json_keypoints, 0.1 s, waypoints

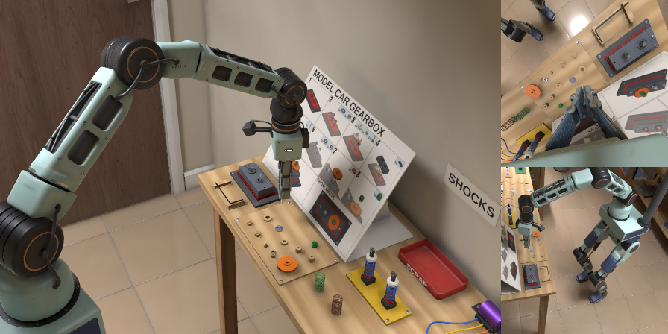R 631 -19 95, 0 0 -100, 58 82 0, 5. Base. Camera -190 -873 1104, 50 60 -62, 76 -65 -1
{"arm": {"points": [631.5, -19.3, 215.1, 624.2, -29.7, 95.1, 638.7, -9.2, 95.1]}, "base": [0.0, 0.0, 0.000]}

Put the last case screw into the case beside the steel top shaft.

{"arm": {"points": [653.4, 42.1, 213.6, 650.5, 32.5, 93.6, 656.1, 51.8, 93.6]}, "base": [0.6, 0.2, 0.000]}
